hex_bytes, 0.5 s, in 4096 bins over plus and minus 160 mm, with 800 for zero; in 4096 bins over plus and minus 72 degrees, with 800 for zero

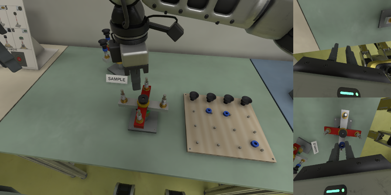R -29 251 254, 1 100 0, 19 -1 -98, 18. L -313 191 253, 0 100 0, 87 0 -48, 25. Base. Camera 1242, 0 78 63, 100 0 0

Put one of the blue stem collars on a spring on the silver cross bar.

6587758C1800800800FF2800800800800800800C6A800800800
